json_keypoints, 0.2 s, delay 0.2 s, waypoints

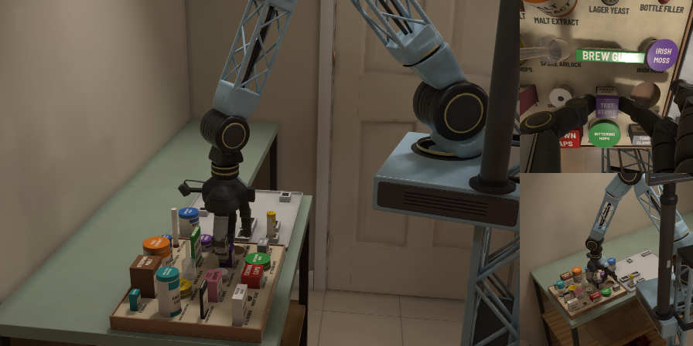R 476 335 69, 3 -2 -100, 24 -97 3, 25, tips 0 -24 175, 30 95 177, 0 23 178, -30 94 176. Camera -118 1474 717, 38 -86 -34, -91 -40 -1
{"arm": {"points": [471.7, 337.6, 188.9, 470.2, 356.5, 68.4, 480.9, 313.2, 69.7], "thumb": [0.0, -24.5, 174.9], "index": [30.3, 94.9, 176.6], "middle": [0.0, 23.5, 177.8], "ring": [-30.3, 94.2, 176.4]}}

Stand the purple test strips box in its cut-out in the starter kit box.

{"arm": {"points": [471.7, 337.5, 184.9, 471.9, 349.7, 64.6, 479.2, 319.9, 65.5], "thumb": [0.0, -22.5, 174.4], "index": [30.3, 94.8, 176.7], "middle": [0.0, 19.5, 176.8], "ring": [-30.3, 94.9, 176.4]}}
